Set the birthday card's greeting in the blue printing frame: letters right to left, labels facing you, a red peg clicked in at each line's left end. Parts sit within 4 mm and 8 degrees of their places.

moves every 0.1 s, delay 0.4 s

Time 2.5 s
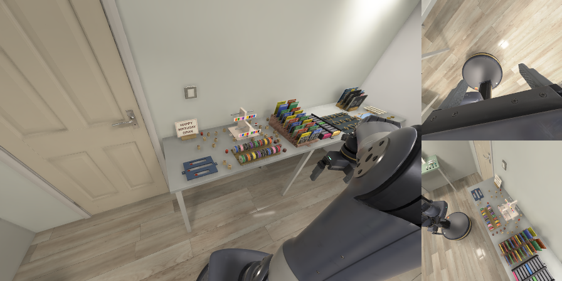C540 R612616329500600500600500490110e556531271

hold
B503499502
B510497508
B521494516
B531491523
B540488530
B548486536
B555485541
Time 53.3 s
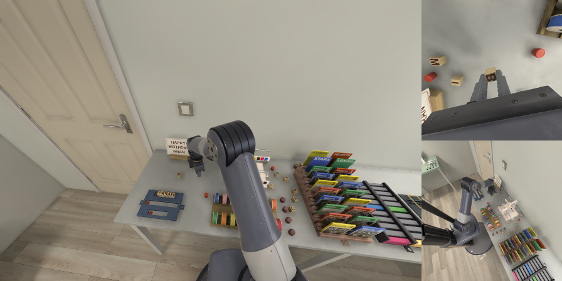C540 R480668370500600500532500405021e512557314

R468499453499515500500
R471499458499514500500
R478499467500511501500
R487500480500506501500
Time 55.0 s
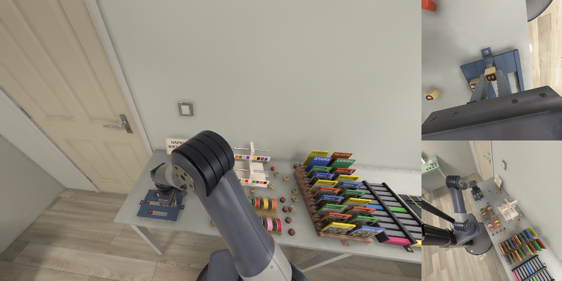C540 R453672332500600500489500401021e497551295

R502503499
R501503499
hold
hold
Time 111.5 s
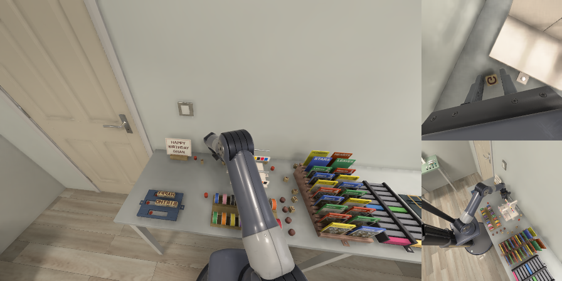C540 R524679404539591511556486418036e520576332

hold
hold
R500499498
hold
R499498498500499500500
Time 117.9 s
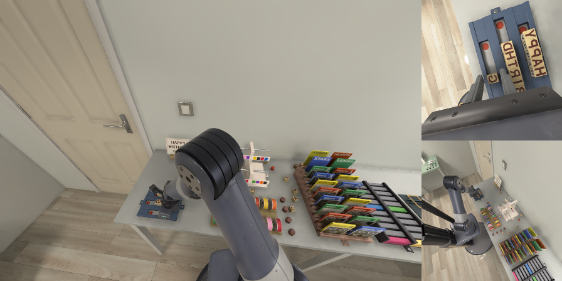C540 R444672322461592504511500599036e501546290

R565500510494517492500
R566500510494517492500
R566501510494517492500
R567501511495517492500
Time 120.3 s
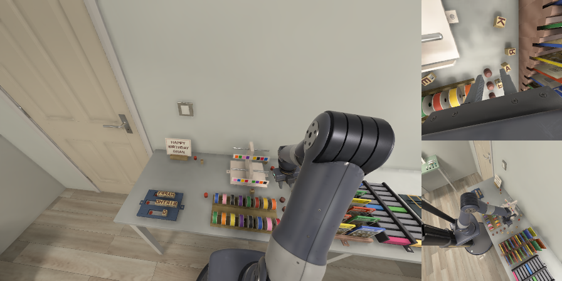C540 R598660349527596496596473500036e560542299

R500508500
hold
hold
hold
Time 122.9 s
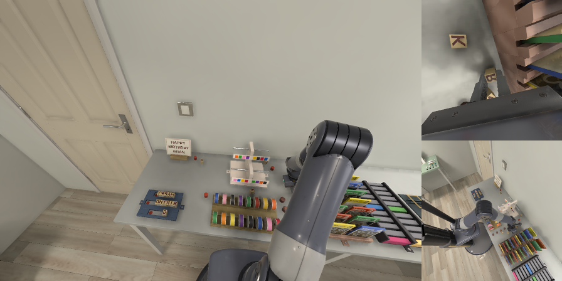C540 R616678352534594495593465486021e572555311

R456478496504509501500
R453479494505510500500
R452481493505510501500
R451483492504511502500
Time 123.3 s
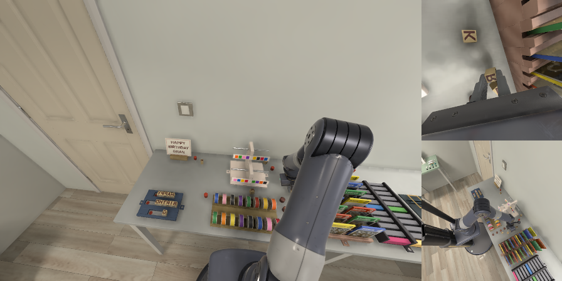C540 R609674351533594496593467482021e568551308

R452485492504511502500
R450487492505512502500
R449489491505513503500
R448491490504513504500
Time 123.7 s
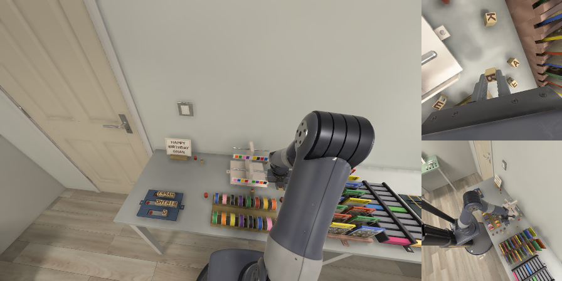C540 R589665349532595498589469467021e555542301

R448493489504513504500
R445495490504514504500
R444498489504515504500
R443499490503515505500
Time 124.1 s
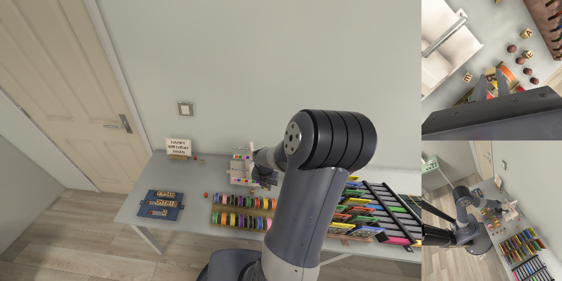C540 R567660346529596499582475449021e545537294

R443501490503514505500
R443503490503514504500
R443504490503514504500
R445504491502514504500
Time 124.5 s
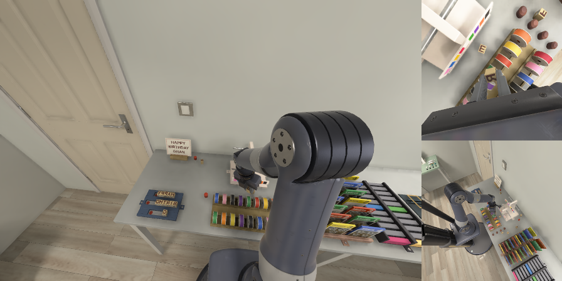C540 R543657341524597499571482432021e537535288

R447504492502514504500
R448504492502514504500
R447504492502514504500
R445504491503514505500
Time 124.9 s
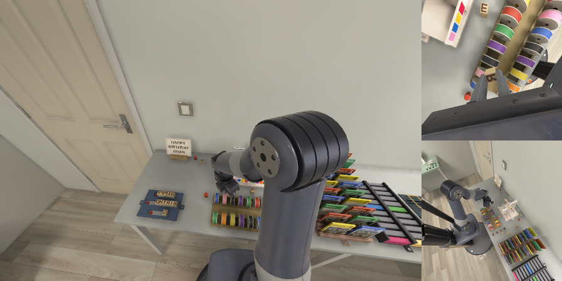C540 R519658336519598499556489418021e529535287

R444504491503515505500
R443504491502515504500
R442505492502515504500
R442506492502515505500
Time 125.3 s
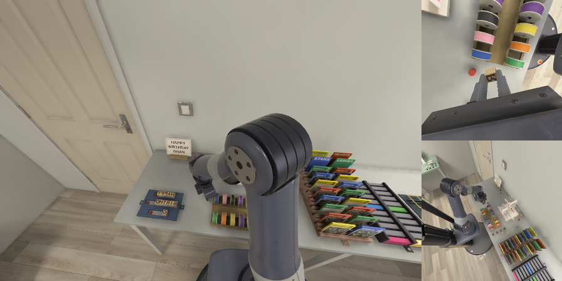C540 R496660332514599499538494408021e519538288

R444506492501515505500
R447507492500514504500
R450509492500513504500
R459510492500510503500
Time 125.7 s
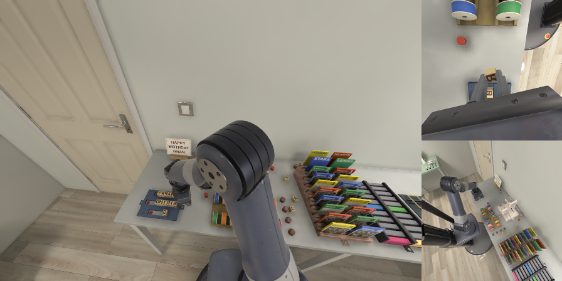C540 R471662328508600500516499401021e508542288

R470509493500506503500
R482506496500503502500
R492503498500502501500
R498501499
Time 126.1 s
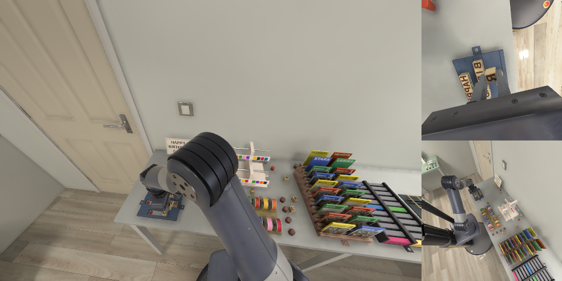C540 R448665324503600500495500400021e496548288

hold
hold
hold
hold
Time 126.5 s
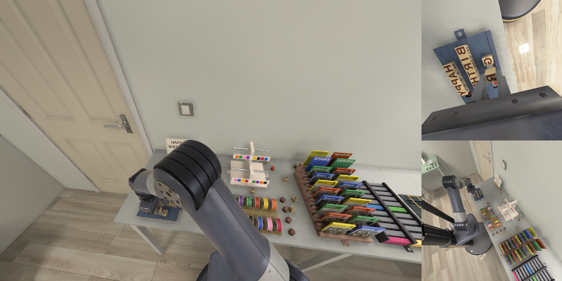C540 R439668322501600500488500401021e491552289

hold
R502499500
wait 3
R500505500
R500509500
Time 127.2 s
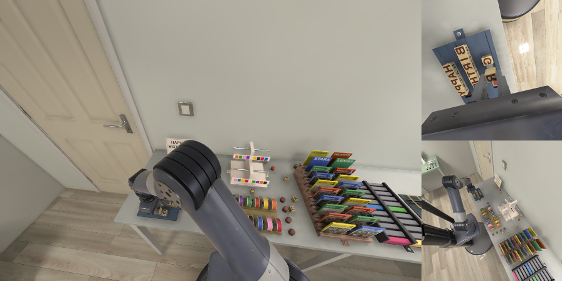C540 R439668322500600500488500401021e491552289

R500511500
R501511500
R503510500
R504508500
R504505499
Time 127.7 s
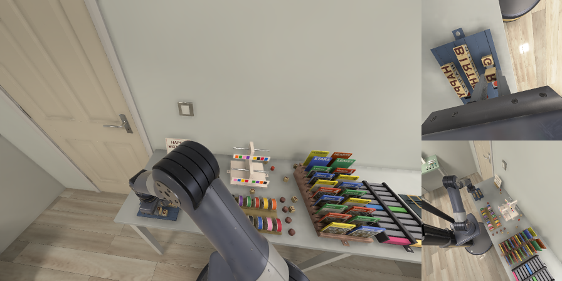C540 R438670322500600500488500401021e490553289

R504504499
R503503499
R502503499
hold
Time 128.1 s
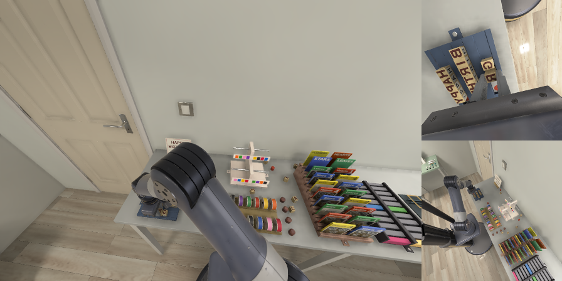C540 R439675323500600500488500401021e488555291

hold
R501499499500500500514
hold
R501498499
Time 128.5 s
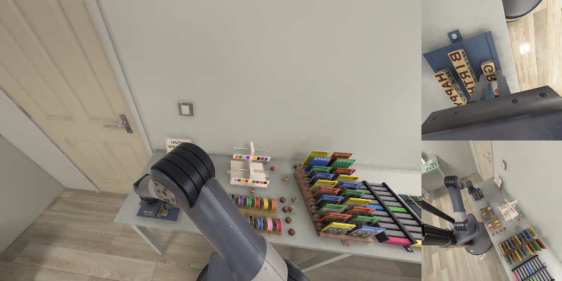C540 R440677322500600500488500401021e488556291

R500497500
R500494500
R501490500
R501479500
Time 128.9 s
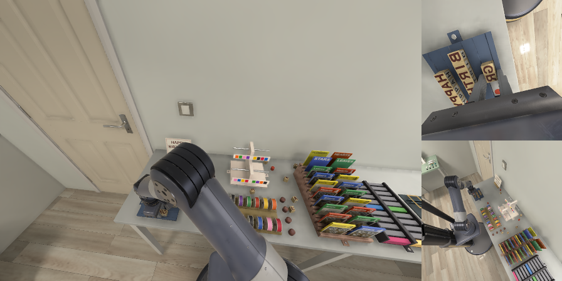C540 R440677322500600500488500401030e488556291

R502471500
R509474500500499500500
R520485501
R537494504500498499500
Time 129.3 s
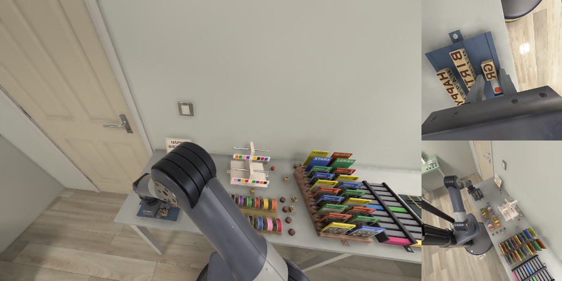C540 R440674322500600500488500401035e489555290

R552498505501497498500
R561499506501497498500
R563499506500497498500
R563499506500497498500
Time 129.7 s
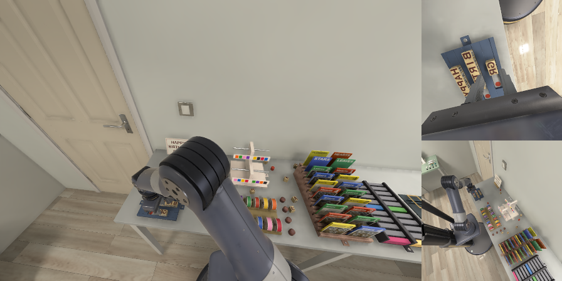C540 R444665323500600500489500401035e495549288

R564500506500497498500
R565500506500496498500
R565499506500496497500
R564499506501497497500
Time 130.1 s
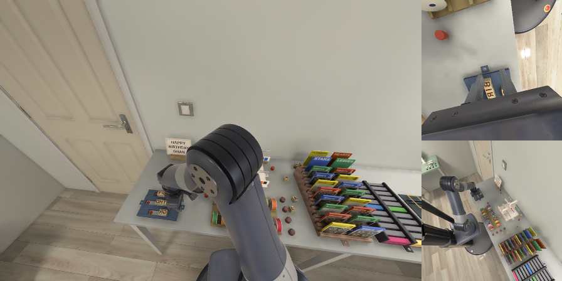C540 R468664326503600501494501400035e508542287

R564500506501497498500
R565500507500496498500
R564499507500496497500
R565499507500497497500
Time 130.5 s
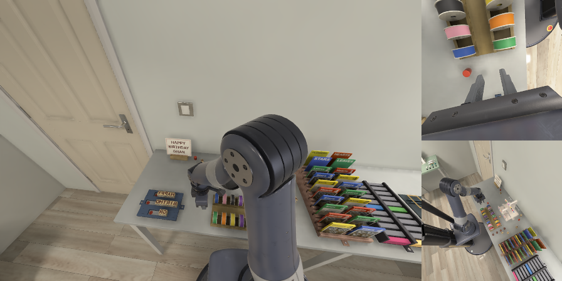C540 R496664329505600501499501400035e521537287

R564500507500497497500
R565500507500497497500
R564499507500497497500
R565499507500496497500
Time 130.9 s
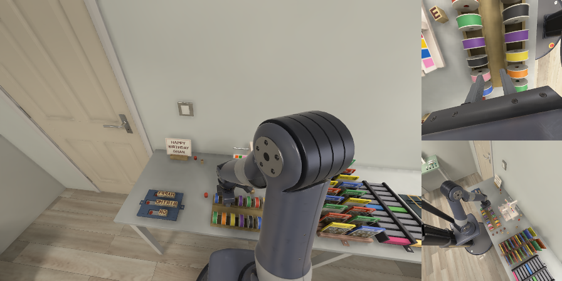C540 R523664332508600502504501400035e532535287

R564500507500496497500
R565500508501497498500
R565499508501497498500
R565499508500497497500
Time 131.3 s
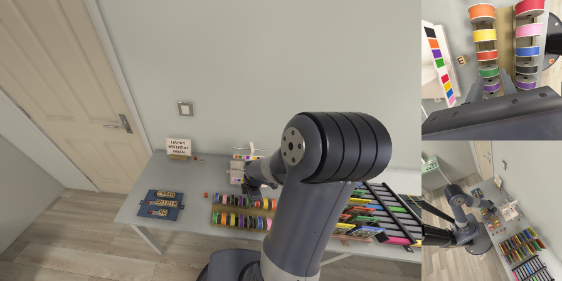C540 R551664335511599502509501400035e543535288

R564501508500497497500
R560507507500497497500
R554515506500497497500
R538526505
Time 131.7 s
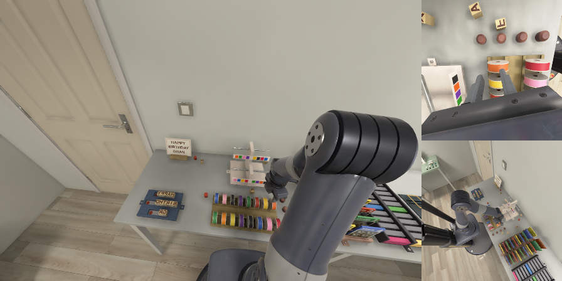C540 R578664338513599503514501401035e554537290

R522533503500499499500
R509527502500499499500
R503516502
R500506501
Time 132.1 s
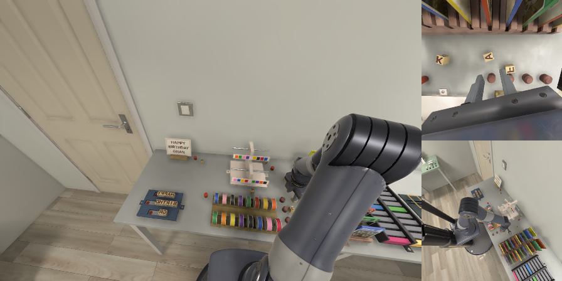C540 R604667340516599504518501402035e567542295

hold
hold
hold
hold
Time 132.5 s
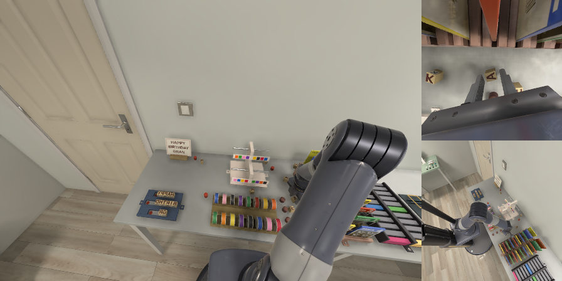C540 R609678341517599503520500402035e574549302

R499500499
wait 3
R499500500500500500465
hold
hold
R500499499
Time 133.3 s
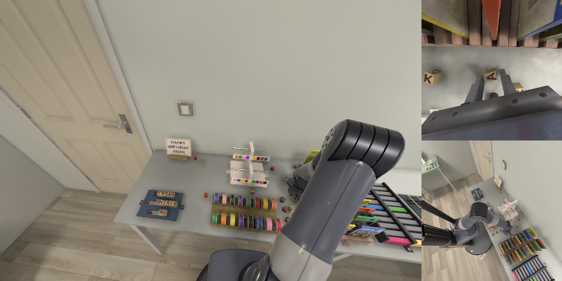C540 R609679341517598504520500402035e574549302

hold
hold
R500497500
R500494500
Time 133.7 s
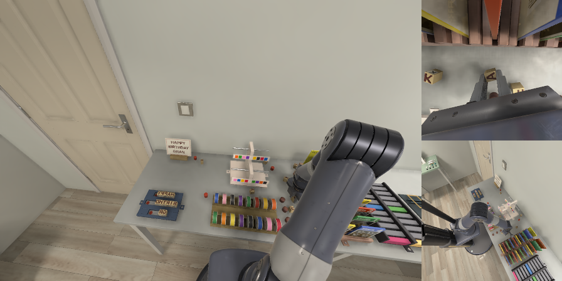C540 R609679341517598503520500402021e574549303

R500483499
R500469499
R493459499
R482457498500501500500
R467464496500502500500
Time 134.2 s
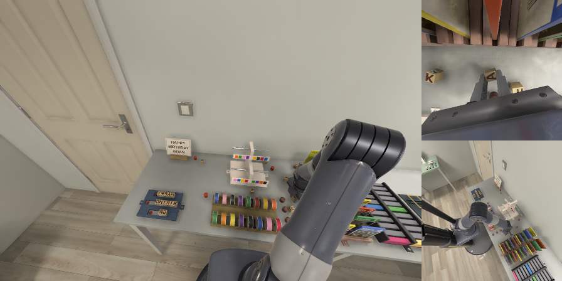C540 R609678341517598503520500402021e574548302

R451477494500503500500
R440490494499503500500
R437497494500503501500
R436500493500503501500
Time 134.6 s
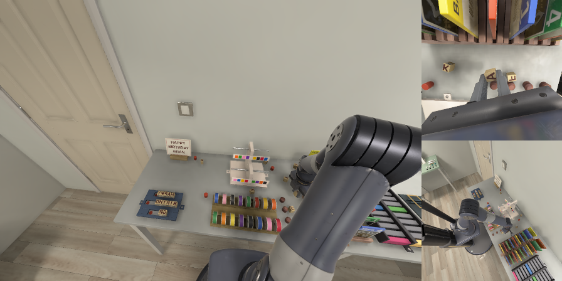C540 R605662341517598504519500402021e566540292

R435500493500503501500
R435500494500503501500
R435501493500504501500
R436501493500504501500
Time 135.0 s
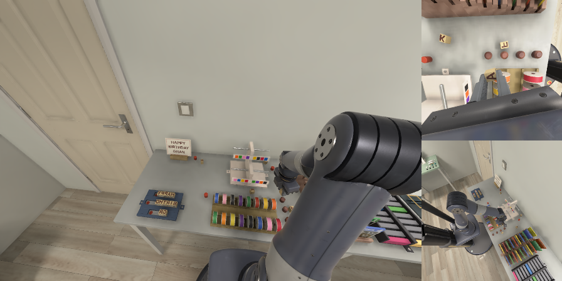C540 R582656339518598503515500401021e552534285

R436500494500503501500
R435500494500503501500
R434501494500504501500
R435501494500504501500
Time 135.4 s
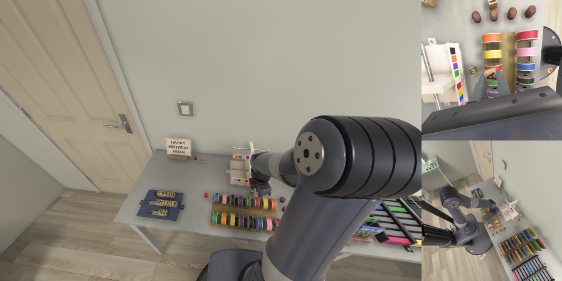C540 R554656335518598502510500400021e542532281

R436501494500503501500
R435501494500503501500
R435500494500503501500
R435500494500504501500
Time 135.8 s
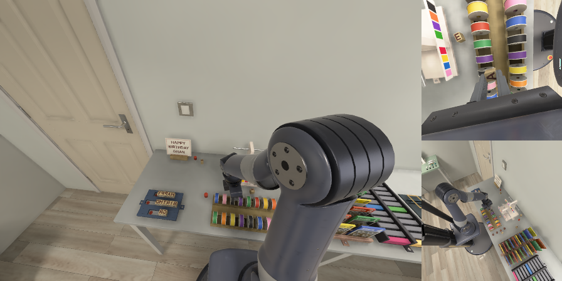C540 R526656333518598501505500400021e533533281

R435501494499504501500
R434501494499503501500
R435501494500503501500
R435501494500504501500
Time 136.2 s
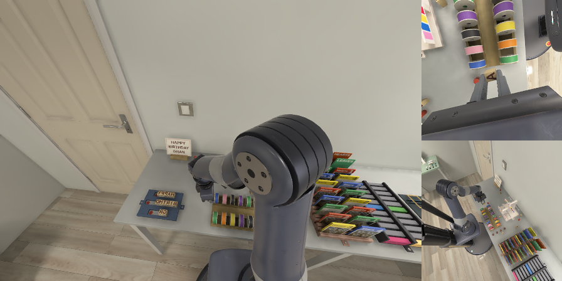C540 R498655330518598501500501400021e521536283

R434501494500504501500
R437503494500503501500
R441506495500503501500
R453515496
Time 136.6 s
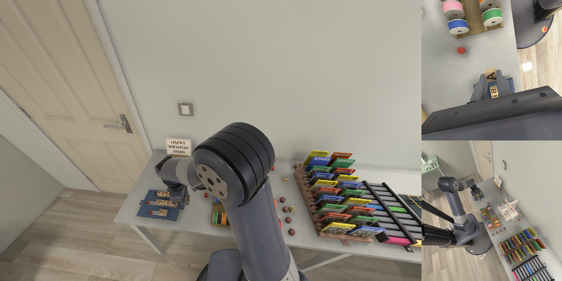C540 R470656327518598499495500400021e507541286

R470526497500501500500
R485529499
R495521500
R500510500
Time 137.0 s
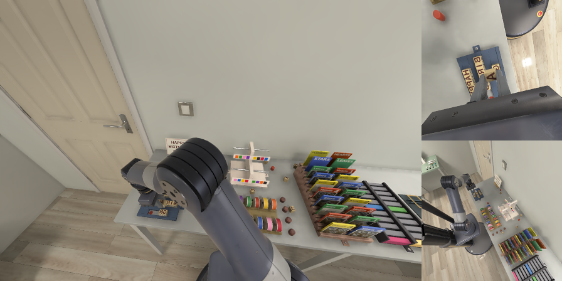C540 R443657324518598498490500400021e492551288

hold
hold
hold
hold
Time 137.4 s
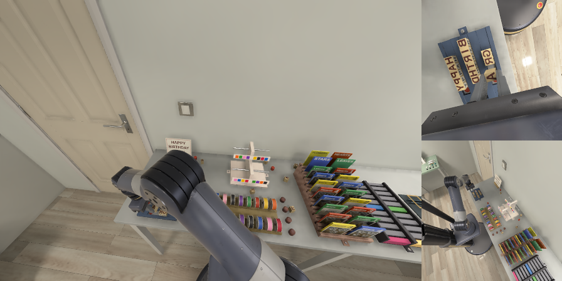C540 R434667323518598498489500401021e483560290

hold
R502499500
hold
R502499500
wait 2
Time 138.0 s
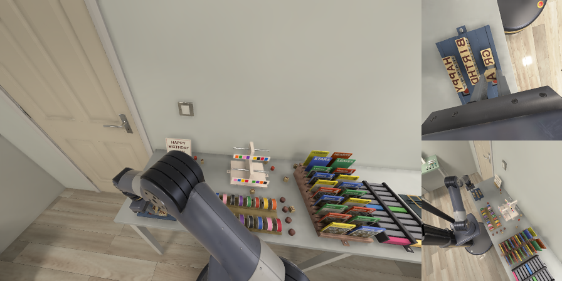C540 R434668323518598498489500401021e483560290

R501505499
R501511499
R501513499
R501511500
R502509499
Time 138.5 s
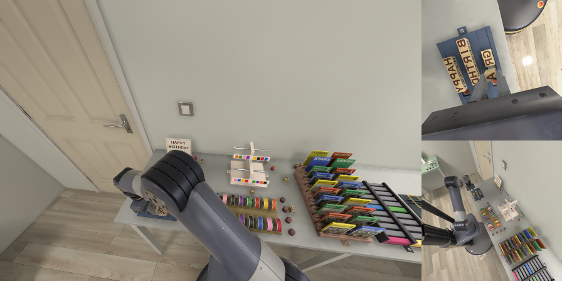C540 R434668323518598498489500401021e483560290

R503507499
R503505499
R504504500
R503503500
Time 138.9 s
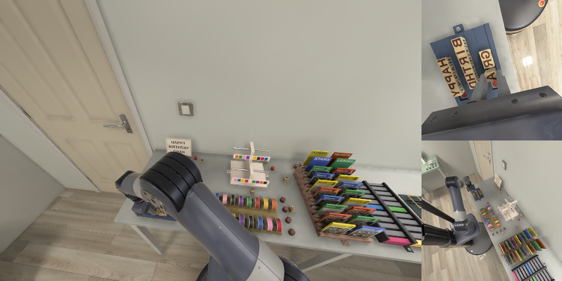C540 R434673323518598498489500401021e481562291

R501503500
hold
hold
hold
